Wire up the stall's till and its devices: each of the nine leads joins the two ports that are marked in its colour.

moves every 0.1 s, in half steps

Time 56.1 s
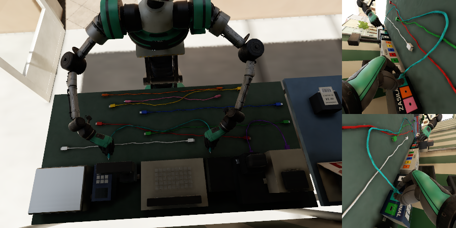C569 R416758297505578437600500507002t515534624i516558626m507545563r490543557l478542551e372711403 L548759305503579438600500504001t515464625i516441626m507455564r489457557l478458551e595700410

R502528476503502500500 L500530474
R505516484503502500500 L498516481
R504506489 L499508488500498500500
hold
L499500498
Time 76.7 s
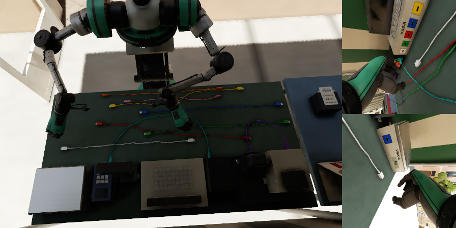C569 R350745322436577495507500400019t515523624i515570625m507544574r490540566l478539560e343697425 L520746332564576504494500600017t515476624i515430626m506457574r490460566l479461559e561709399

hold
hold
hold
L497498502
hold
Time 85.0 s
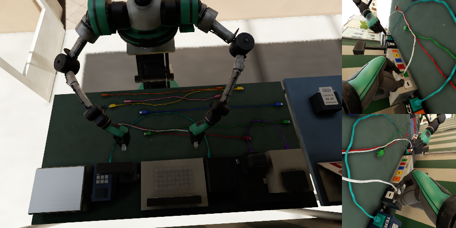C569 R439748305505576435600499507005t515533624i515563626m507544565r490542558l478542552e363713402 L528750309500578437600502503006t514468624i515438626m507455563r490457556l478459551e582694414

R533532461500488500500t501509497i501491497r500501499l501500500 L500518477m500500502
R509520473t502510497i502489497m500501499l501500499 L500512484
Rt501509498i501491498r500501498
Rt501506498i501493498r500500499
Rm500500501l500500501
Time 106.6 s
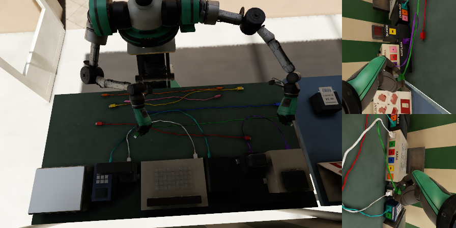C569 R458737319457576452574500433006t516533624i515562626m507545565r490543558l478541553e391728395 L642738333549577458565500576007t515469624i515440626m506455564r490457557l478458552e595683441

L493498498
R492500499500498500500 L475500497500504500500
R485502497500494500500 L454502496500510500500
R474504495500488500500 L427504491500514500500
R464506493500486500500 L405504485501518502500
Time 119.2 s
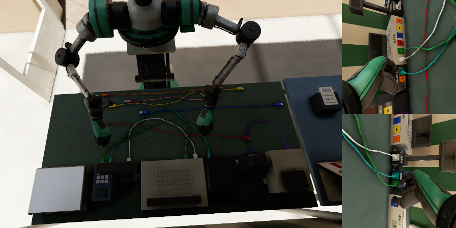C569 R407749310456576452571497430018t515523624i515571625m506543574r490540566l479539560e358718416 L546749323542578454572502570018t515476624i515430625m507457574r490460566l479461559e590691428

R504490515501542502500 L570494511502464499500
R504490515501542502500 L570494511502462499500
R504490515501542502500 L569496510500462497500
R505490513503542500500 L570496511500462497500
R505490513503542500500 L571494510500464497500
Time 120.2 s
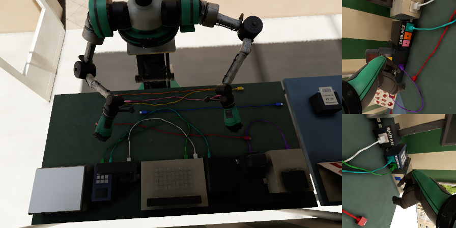C569 R408745319436577495506499400018t515523624i515570625m506543574r490540566l479539560e379729404 L583747330563577490515501599018t515476624i515430625m507457574r490460566l479461559e592688434

R503494508503526500500 L543496507502476499500
L524498504499486498500
R501498502 L508498501
R498498501500500500500
hold
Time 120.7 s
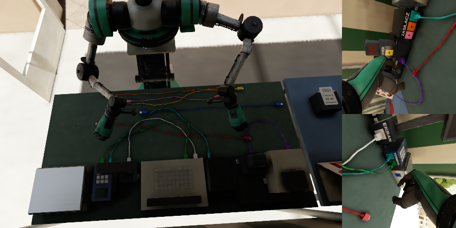C569 R408744319436577502498500400018t515523624i515571625m506543574r490540566l479539560e383730402 L587746331564577495507501600018t515476624i515430625m507457574r490460566l479461559e592688433

hold
hold
B496498500
R500500500 B486494500
B472487500
B459482500
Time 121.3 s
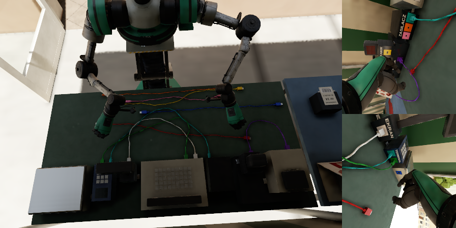C569 R406745323436577502497501400018t515523624i515571625m506543574r490540566l479539560e380730407 L585748334564577495507500600018t515476624i515430625m507457574r490460566l479461559e590688438

B453479500
B454480500
B462483500
B475489500
hold
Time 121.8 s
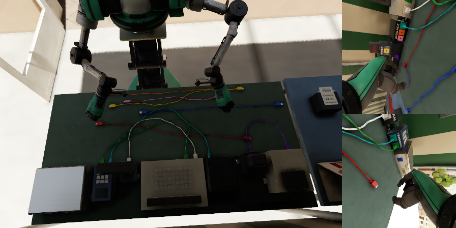C569 R394744346436577501498500400018t515523624i515570625m506543574r490540566l479539560e370730427 L573745357564576494507501600018t515476624i515430625m507457574r490460566l479461559e579688458

hold
hold
hold
L497494505500500500500
L497494505
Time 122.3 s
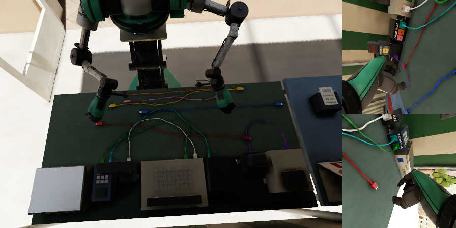C569 R395744344436577502498500400018t515523624i515571625m506543574r490540566l479539560e370730427 L574746356564577495507501600018t515476624i515430625m507457574r490460566l479461559e579688458

hold
hold
hold
hold
R502518499i500501500
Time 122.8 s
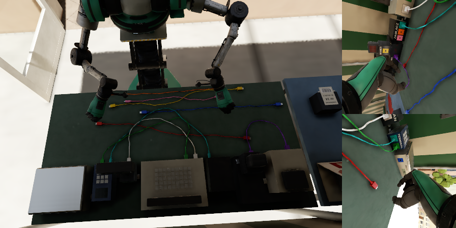C569 R395744344436577502498500400018t515523624i515571625m506543574r490540566l479539560e370730427 L574746356564577495507500600018t515476624i515430625m507457574r490460566l479461559e579688458

R503538495i500500501
R505564491
R509576488i500499500
R508584491498498501500
R505580493
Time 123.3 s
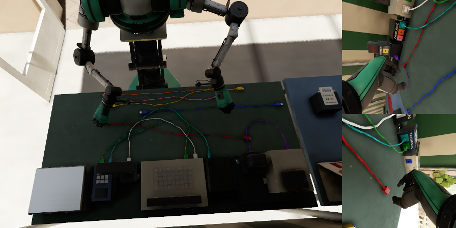C569 R396760342436577502498500400018t515523624i515570625m506543574r490540566l479539560e372733429 L574746356564577495507500600018t515476624i515430625m507457574r490460566l479461559e579688458

R500568497
R500550500
R500530500
R500518500
R500508500
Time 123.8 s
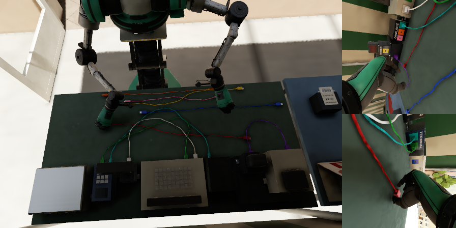C569 R397771341436577501498500400018t515523624i515570625m506543574r490540566l479539560e374735431 L574746356564577495507501600018t515476624i515430625m507457574r490460566l479461559e579688458

hold
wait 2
Rt501504500i500496500
R498504501
Rt501505500i500495500
R497504502t501505500i501494500
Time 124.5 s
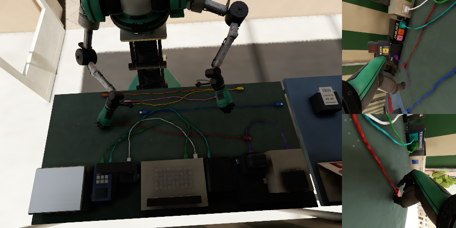C569 R397771341436577501498499400014t514527624i514569626m506543574r490540566l479539560e374735431 L574746356564577495507501600018t515476624i515430625m507457574r490460566l479461559e579688458

Ri501494500
Rt501505500i501493500
Rt501504500i501492499
Rt501504500i501491499
Rt500505500i501491499
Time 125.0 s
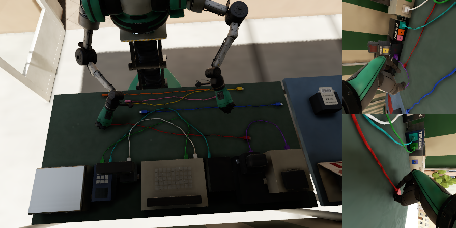C569 R397771341436577500498499400007t515532625i515564626m506543574r490540566l479539560e374735432 L574746356564577495507501600018t515476624i515430625m507457574r490460566l479461559e579688458

Ri501492499
Rt501503499i501494498
Rt501508497i502488496m500500498r500500498l500500498
Rt502513495i503483494m500500497r500500497
Rt502514495l501500497
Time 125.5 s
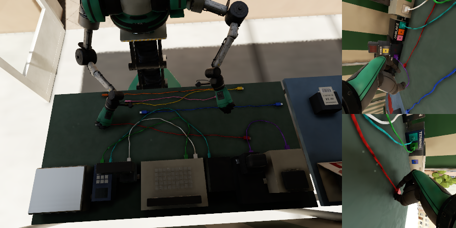C569 R397771341436577500498499400004t515534624i515563626m506543572r490540564l479539558e374735432 L574746356564577495507501600018t515476624i515430625m507457574r490460566l479461559e579688458

Rm500500497r500500497
R498506504m500500497r500500497l501501497
Rt501512496m500500497
Rm500500497r500500497l500500498
Rm500500497l500500498
Rm500500497r500501497l500500498
hold
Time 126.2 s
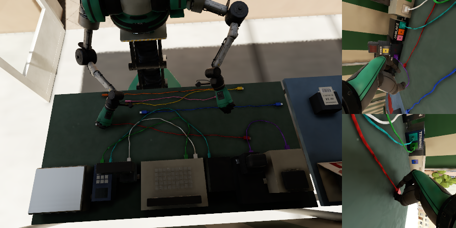C569 R397771341436577500498499400004t515534624i515563626m506544566r491540558l479540553e373735432 L574746356564577495507501600018t515476624i515430625m507457574r490460566l479461559e579688458

Ri503483494m500500497l500501498
R492498503
R484482505m500501498r499501499
R464470506
R442468507t501509498i501489497m500501499l500501499e453482511
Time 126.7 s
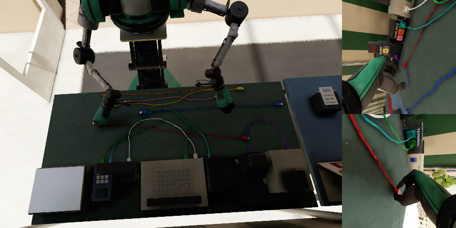C569 R392768342436577501498500400005t515533624i516562625m506545563r490541557l478541551e371735433 L574746356564577495507500600018t515476624i515430625m507457574r490460566l479461559e579688458

R425478508t501506499i501493498r500502499l500501500
R418486508m500500501r500501500
R425490508l500500501
R439492507r500500501
R461496505
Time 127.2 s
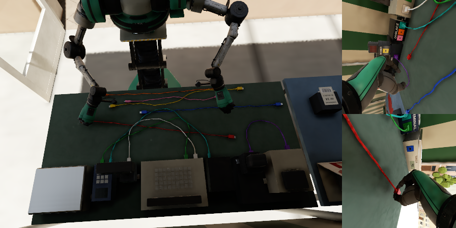C569 R375765344436577501498500400006t515532624i516562625m506545564r490542557l478542552e358730438 L574746356564577495507501600018t515476624i515430625m507457574r490460566l479461559e579688458

R481498502
R496498501
hold
hold
L501510482
L502520458500502500500
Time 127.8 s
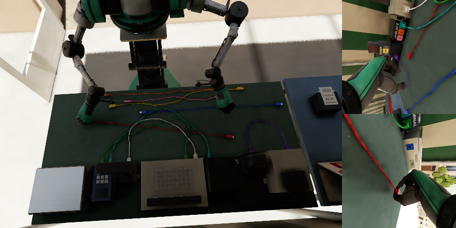C569 R373764344436577501498500400006t515532624i516562625m506545564r490543557l478542552e357729439 L574747355564577495507501600018t515476624i515430625m507457574r490460566l479461559e579689457

L503534432500504500500
L506540417500504500500
L505546409500506500500
L505546409
L504556418499506498500
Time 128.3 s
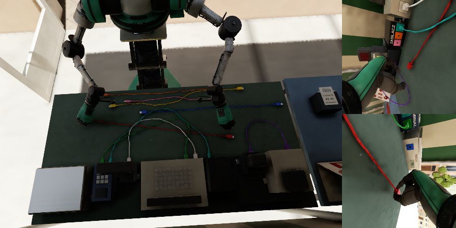C569 R373765344436577501498500400006t515532625i516562625m506545564r490543557l478542552e357729439 L575757334563577494510500599018t515476624i515430625m507457574r490460566l479461559e570697441

L501564430499506498500
L501566456
L501560482e470520475
L502544496
L500524500
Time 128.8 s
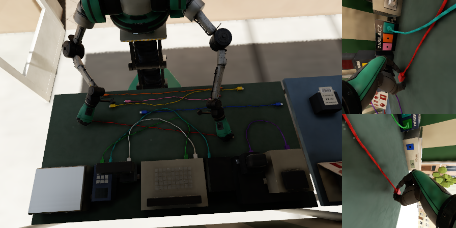C569 R373765344436577501498500400006t515532625i516562625m506545564r490543557l478542552e357730439 L576772324564577492513500599018t515476624i515430625m507457574r490460566l479461559e560703431

L500510500
Lt501500500
hold
hold
Lt501495500i500505500
hold
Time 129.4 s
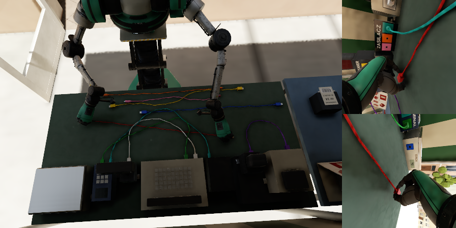C569 R373765345436577501498500400006t515532625i516562625m506545564r490543557l478542552e357730439 L575772324564576491513500599018t513477624i515430625m507457574r490460566l479461559e559704430

hold
Lt502495500i501507500
hold
Lt501495500i501508499
Lt501496500i501509499
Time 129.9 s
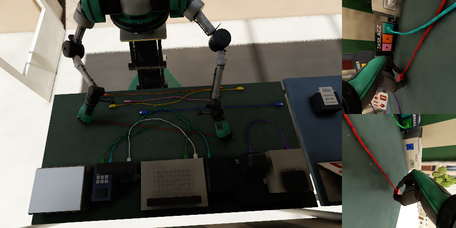C569 R373765345436577501498500400006t515532625i516562625m506545564r490543557l478542552e357730439 L575772324564576491513501599010t514470624i515434626m507457574r490460566l479461559e559704430

Lt501496500i501509499
Lt501495500
Lt501499500i501505499
Lt502494498i502510497m500500499r500500499l500500499
Lt502489496i503516495m500500497r500500497l501500497
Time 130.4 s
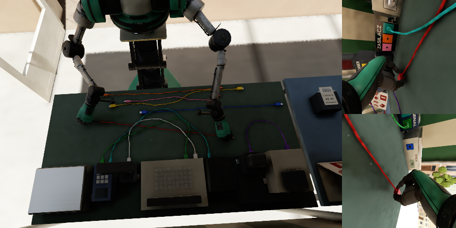C569 R373765344436577501498500400006t515532625i516562625m506545564r490543557l478542552e357730439 L575772324564576491513501599005t514467624i515437626m507457574r490460565l479461559e559704430

Lt502486495i503518494
Lm500500497r500500497l501499497
Li503518494m500500497r500500497l501500497
Rt501508498m500500501r500500501l501499501 Lm500500497
Lm500500497r500500497l500500498
hold
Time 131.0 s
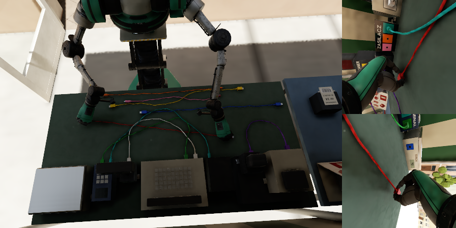C569 R373765344436577501498500400006t515532624i516562626m507545565r490542558l479541553e357730439 L575772324564576491513501599004t515466624i515437626m507457568r491460560l479461554e559704430

Lm500500497r500499497l500499498
hold
Lm500500497l500499498
Lm500500497r499499499
R502490499 L501496504
R504472499500498500500 L502478506503502500500
R506456501500488500500 L500456510501508502500m500499499r500499499l500499499
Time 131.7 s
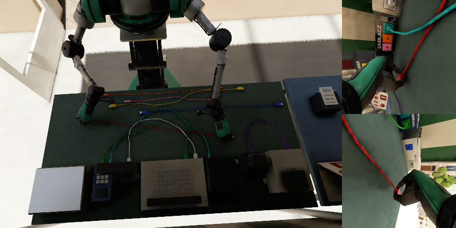C569 R373763344436577501498500400006t515532624i516562626m507545565r490542558l479541553e356729439 L575772324564576491513500599004t515467624i515438626m507456564r490459557l479459551e560703431

R504456505500474500500 L499440521500520500500t501491497i502512496
R503460508500462500500 L494438538500530500500t500494499i501508498r500498499l500499500
R502460506500458500500t501509497 L494440551500534500500t501492498i502509497r500499500
R502460506502458499500 L493446556500536500500t501489498i502511497
R502460503502460499500t501510497i501491498m500500499r500500499l500501499 L492450557500536500500t501488496i502512496
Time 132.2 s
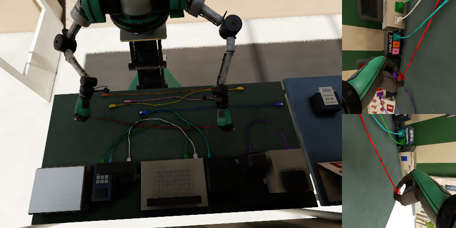C569 R374751345438577481529500404005t516533624i516563626m507545565r490542558l479541553e346722444 L574756333560576476537501593006t515468624i516439626m507455563r490457556l478458551e573694446

R502462503502460499500t501510497i502489497r500500498 L492450557501536502500t501486496i502513496
R501460504500458500500t501511497i502487497 L493450559503534500500t501486496i502515495
R501460504500458500500t500512496i502485495m500500499l500500499 L494450558503534500500t501485496i502516495r500500499
R501460504502458499500t500514496i502484495r500501499 L493450559500534500500
R500464503502462499500e464432518 L495456552500532500500
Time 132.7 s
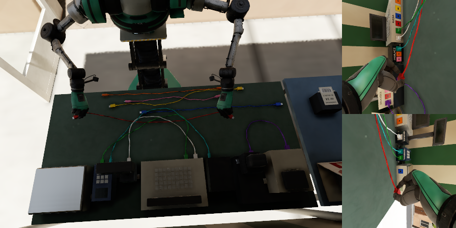C569 R375742345449576461561500421005t516533624i515562626m507545563r490543556l478541551e335708450 L572744347550576459563500578005t515467624i515438626m507455563r490457556l478458551e581684464

R498470501500470500500e471440515 L495464542501526502500i503517494
R498480501500480500500 L497476528501518502500
Rt500512496i502487496
Rt500508498i501491498 Lt500488496i502514495
Rt500506498i501493498 Lt500492497i501509497
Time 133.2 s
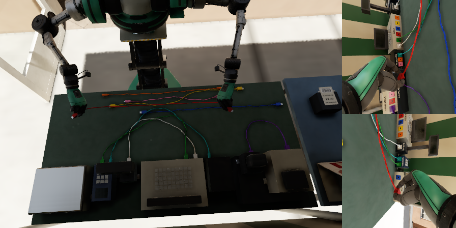C569 R375737345455576453573500431005t516533624i515562626m507545563r490543556l478541551e331699452 L571738353544576453573500569005t515467625i516439626m507455563r490457556l478458551e582681471

Ri501492498m500500501r500499501l501500501 Lt500494498i501508498r500500501
Lt501493498m499500501l500501501
Lm499500502
Lr500500501
hold
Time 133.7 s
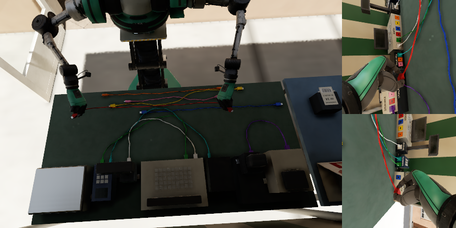C569 R375737345455576453572500431006t516533624i515562626m507545564r490542557l479541552e331699452 L571739353544577453573500569006t515468624i515438626m506456564r490457557l478459552e582681471

hold
hold
B501503500
B503510500
B505521500
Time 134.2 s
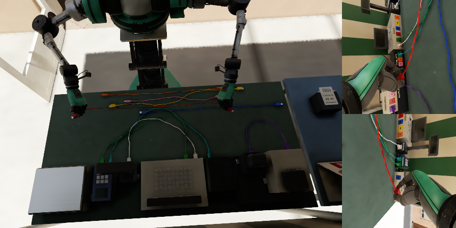C569 R376737345456577453572500431006t516533624i515562626m507545564r490542557l479541552e332699452 L571738352544576453573500569006t515468624i515438626m506456565r490457557l478459552e584681471

R507498499500500500500 B508531500
B511540500
B514548501
B515556501
B517562500
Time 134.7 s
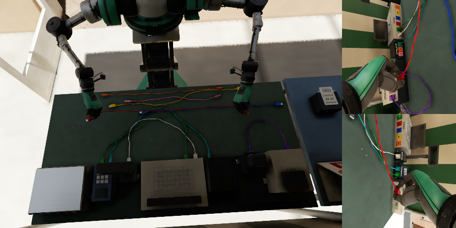C569 R398737340456577453573500431006t516533624i515562626m507545564r490542557l479541552e354699448 L593738348544576453573500569006t515468624i515438626m506456565r490457557l478459552e605681467

L503500500 B518566500
B519568500
B519570501
Rt499507499m500500501r500500501l500500501 B519571501
B519569501
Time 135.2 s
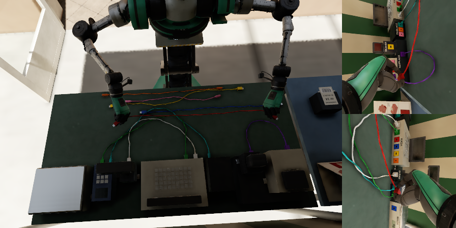C569 R434737333456577453573500431006t515533624i515562626m507544564r490542557l479541552e389699440 L629739341544577453572500569006t515468624i515438626m506456565r490457557l478459552e641681460

B518566500
B517561500
B515556500
B513548501
B511540500
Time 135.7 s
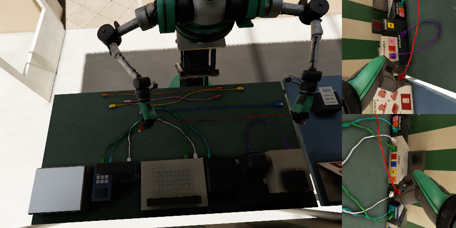C569 R466737327456576453573500431006t515533625i515562626m507544565r490542558l478541553e420699434 L661739335544577453572500569006t515468624i515438626m506456565r490457557l478459552e671681454

R496500501 B509531500
B506522500
B503512501
hold
hold
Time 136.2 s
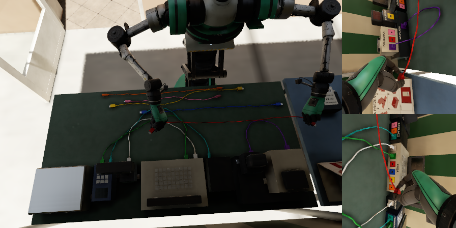C569 R476737325456576453573500431006t515533625i515562626m507544565r490542558l478541553e430700432 L671739333544577453572501569006t515468624i515438626m506456565r490457557l478459552e682681452

hold
hold
hold
hold
hold
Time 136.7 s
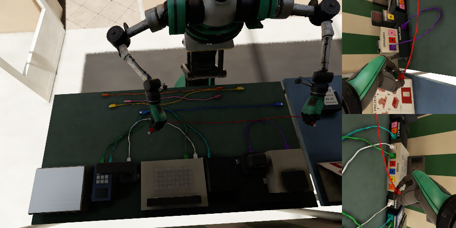C569 R476737325456577453573500431006t515533625i515562626m507544565r490542558l478541553e430700432 L671739334544577453572500569006t515468624i515438626m506456565r490457557l478459552e681681452

hold
hold
hold
hold
hold
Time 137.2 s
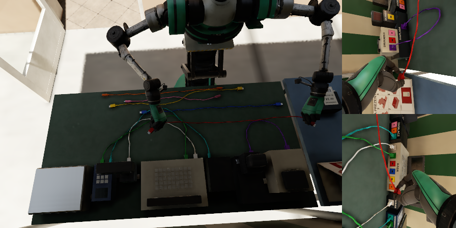C569 R475737325456577453573500431006t515533625i515562626m507544565r490542558l478541553e430700432 L671739334544577453572500569006t515468624i515438626m506456565r490457557l478459552e681681452

hold
hold
R504496489500492500500 L482494496500508500500
R512494476500482500500 L464488490501516502500
R523496464499470498500 L442482482501526502500
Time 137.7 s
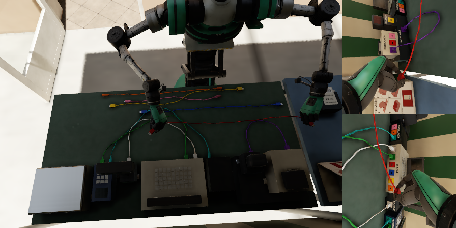C569 R477737323458576451576500436006t514533625i515562626m507544565r490542558l478541553e431700431 L667737333542577451576500565006t515468624i515438626m506456565r490457557l478459552e681681451

R533504461500464497500 L429478477501532502500
R544510466500460497500t501508497 L420476476501536502500
R550516473500460497500t501509497i502490497r500500499l500500499 L422476475501536502500
R551520481499460498500t501511496i502488496m500500499r499501498 L423476476501538502500
R550524486499460498500t501512496i502487496 L422476475501538502500
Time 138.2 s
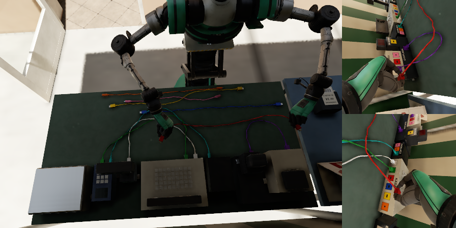C569 R488739314478577440593499464005t515533624i516562626m507544565r490543557l478541552e436706423 L647732326524578442592501540006t515468624i515438626m506456565r490457557l478459552e680683442

R551528488500460497500t501513496i502486496m500501498 L422478475502536503500
R549530485500460497500t501515495i502485495r500500499l500501499 L422480472502536503500t500492498
R543532477499460498500t501513496i502486496 L426486464500536503500e475508436
R535534470499460498500t502515495i503485495 L434496455500534503500e467514429
R523534464499470498500 L459510451501524502500t501491498i502510497l501500500e466516437
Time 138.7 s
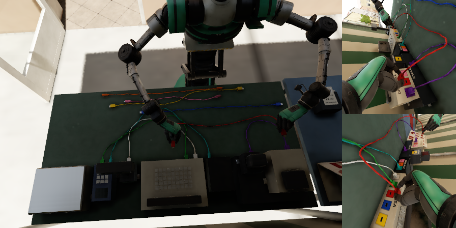C569 R500747310499577436600497495005t514533624i515562626m507545563r490543556l478542551e444713415 L629728319505578438599502512006t514468624i515438626m506456565r490457557l478459552e674687427

R510528464500484500500i502485495 L481522456501514502500t501492498i502509497
R503518478500494500500t501510497i500489497 L497516474t501490498i502510497m500500499
Rt501506498i500493498 L499506493t501492498i501508498
Rm500499501r500500501l501499501 Lm501500500
R500498503m500499502 Lm500500501
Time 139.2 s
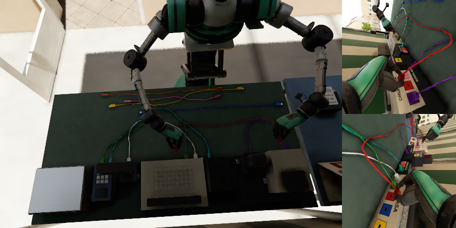C569 R502752304506577437600496506006t514533624i515562626m507545563r490543556l478542551e450716410 L625731311499579439600503503006t514468625i516439626m506456564r490457558l479459552e670689420

hold
hold
L502500499
R500500500 L503500500
R500500500
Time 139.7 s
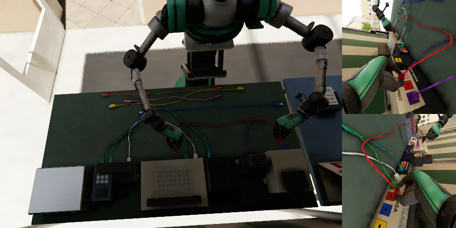C569 R502752304506577436600497506006t514532624i515562626m507544564r490543557l478541552e450716410 L625731311499579438600503503006t514468624i516438626m506456565r490457558l479459552e670689420

hold
L500498500
hold
R499506498t502509498i501491498 L503504498t502490497i501510497
R499518496t502510497i501490497m500500499 L506516495500498500500m500500499r499500499
R499532493500500497500r500500499 L510532490501496502500i501511497l500499499
R500544487502502496500m500501499l500500499 L513544485502494503500m500499498
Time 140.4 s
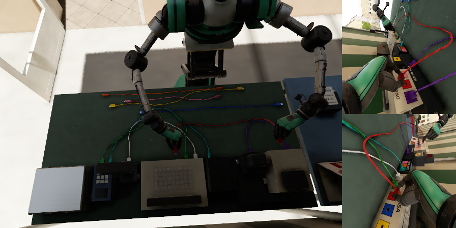C569 R502755303507577436600496506005t515533624i515562626m507544564r490543557l478541552e451717409 L626734310500579439600503504005t514468624i516438626m506456564r490457557l478459552e669690419

R501544482502502496500 L512546480502492503500r500499499
R506532478500502497500 L506534478
R506518482 L498520481500496500500
R506508488499500498500 L497508487
R504502492 L498502494500498500500
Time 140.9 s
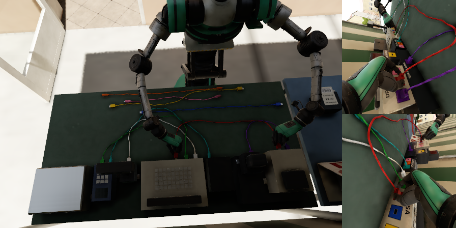C569 R503763299508577437600494504006t515533624i515562626m507545563r490543556l478541551e457720406 L628742306501580440600505508006t514468624i516439626m506455563r490457556l478458551e666694416

hold
R500498500500502500500
hold
hold
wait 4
R498498501 L498498501
